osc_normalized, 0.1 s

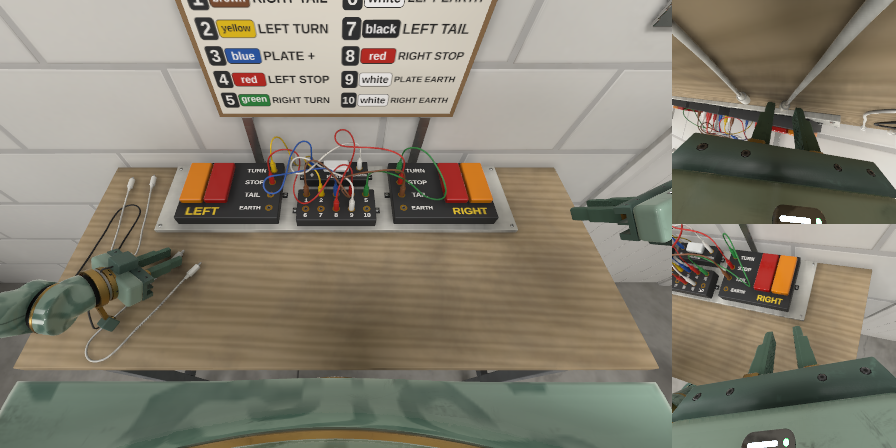R 388 -403 211, 56 25 -79, 42 -91 1, 26. L 396 357 20, 69 -46 -56, 56 83 1, 26. Base. Head 0 57. Camera 107 0 605, 54 0 -84, 0 -100 0

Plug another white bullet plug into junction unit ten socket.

[0.000, 0.000, 0.000, 0.000, 0.000, 0.000, 0.54, -0.001, -0.003, -0.004, 0.000, 0.000, 0.000, 0.53, 0.000, 0.000, 0.000, 0.000, 0.000]
